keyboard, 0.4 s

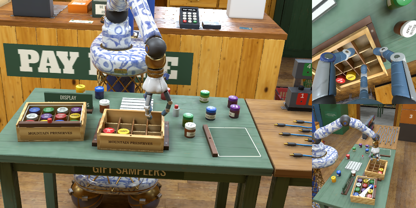R 24 665 1322, 2 100 -2, 53 -3 -85, 52, tips 0 -34 146, 29 17 147, -30 17 147. Base. Camera 760, 2 43 90, 100 -4 0

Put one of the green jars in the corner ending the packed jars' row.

> d88 w69 q26 x1
